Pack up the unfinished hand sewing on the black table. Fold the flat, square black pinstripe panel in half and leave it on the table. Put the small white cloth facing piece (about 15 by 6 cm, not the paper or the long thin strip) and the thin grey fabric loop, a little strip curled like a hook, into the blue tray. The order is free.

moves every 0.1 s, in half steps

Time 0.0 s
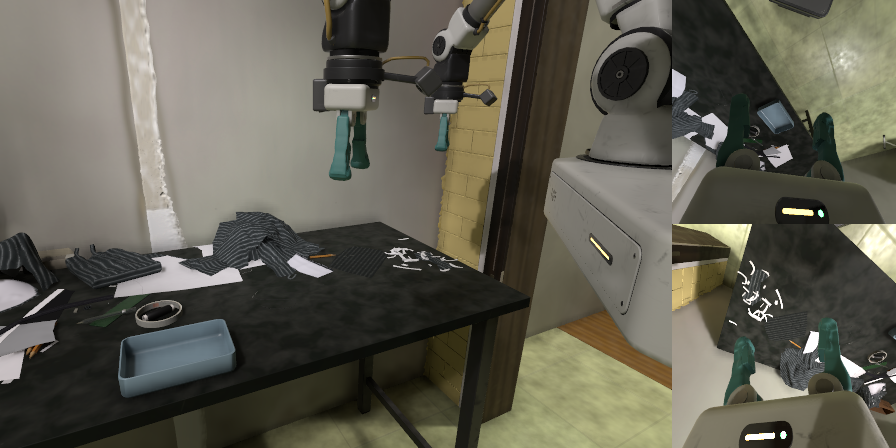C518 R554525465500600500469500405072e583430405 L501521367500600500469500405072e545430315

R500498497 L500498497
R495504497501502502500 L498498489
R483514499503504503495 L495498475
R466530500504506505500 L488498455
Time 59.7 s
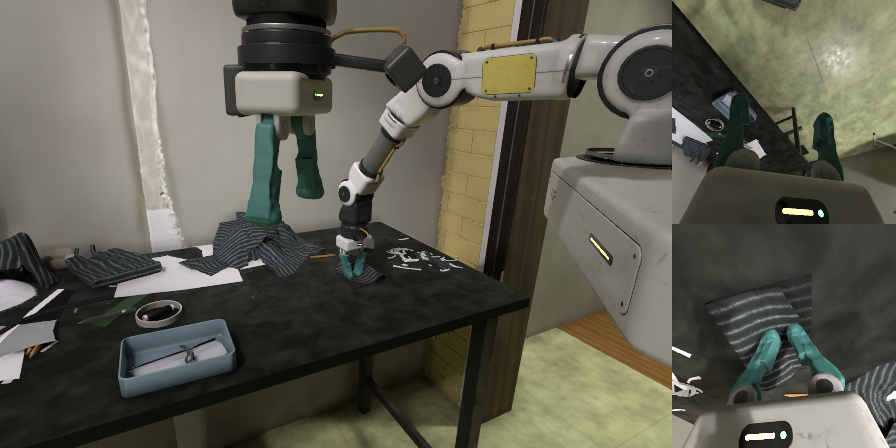C518 R508600462500600500416500446011e543491422 L487521324500600500469500405072e548426300

hold
hold
hold
R502490499
R503476497
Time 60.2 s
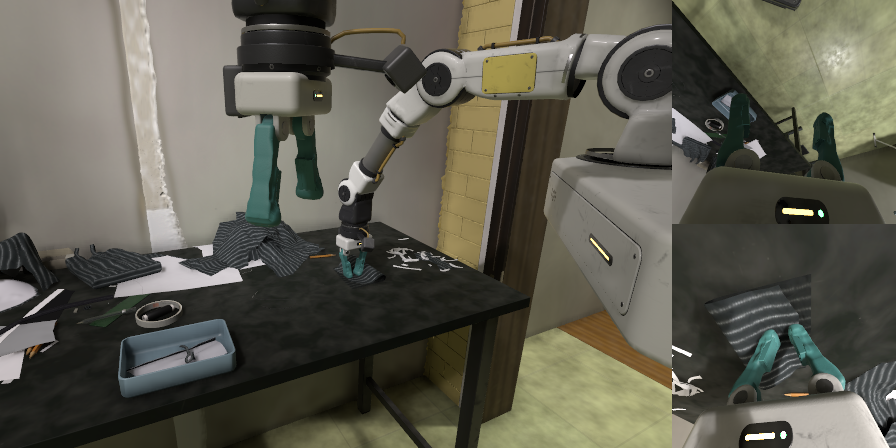C518 R508599462500600500416500446011e543490422 L487521324500600500469500405072e548426300

R502458496
R505446490501500502514
R510436481500496500500
R515432471500490500530
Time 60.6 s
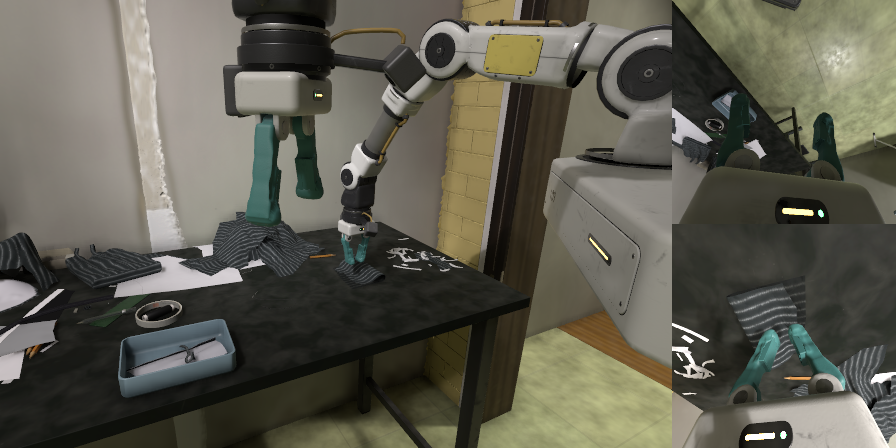C518 R509589460500600500417500444016e543480421 L487521324500600500469500405072e548426300

R517424462500486500500
R522418452500486500530
R522418452499486498500
R521426453499486498506
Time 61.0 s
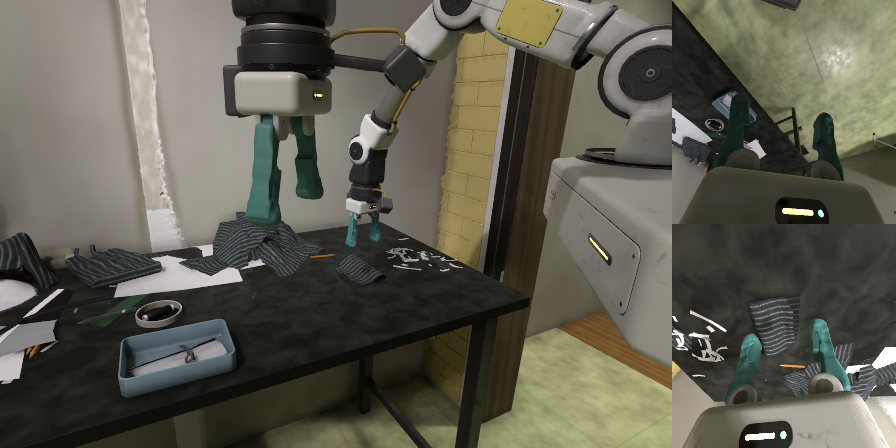C518 R513574452499600501423500437059e546462416 L487521324500600500469500405072e548426300

R515444466499490498500
R512462477499494498500
R506480489499496498500
R503492495
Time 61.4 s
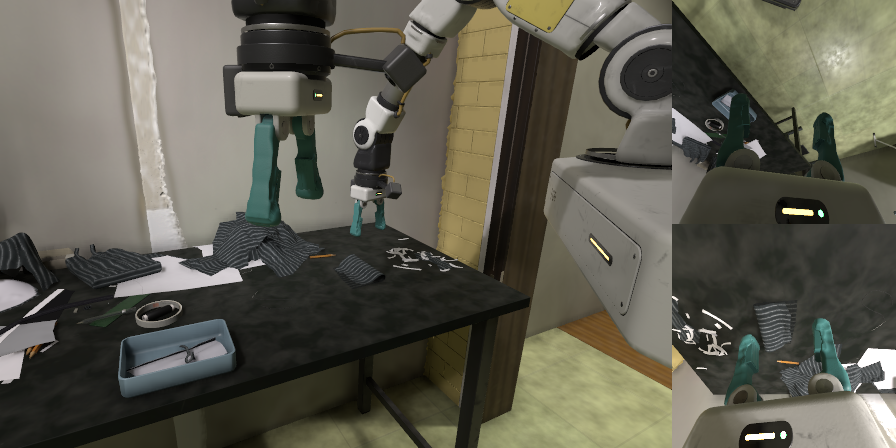C518 R514567448500600500425500434061e549454412 L487521324500600500469500405072e548426300

hold
hold
hold
hold
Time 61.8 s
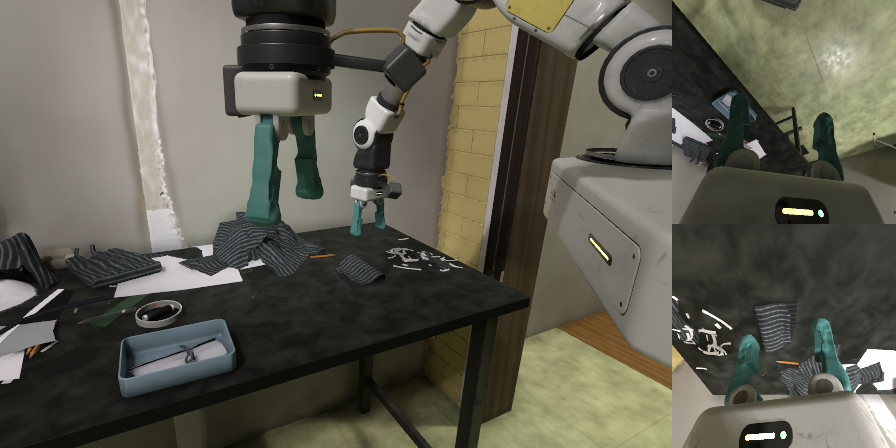C518 R514567448500600500425500433061e549454412 L487521324500600500469500405072e548426300

hold
hold
hold
hold
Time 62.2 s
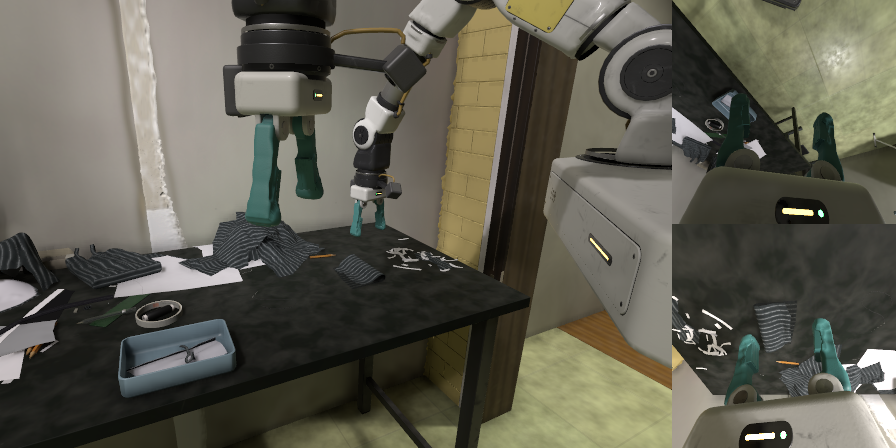C518 R514567448500600500425500433061e549454412 L487521324500600500469500405072e548426300

done
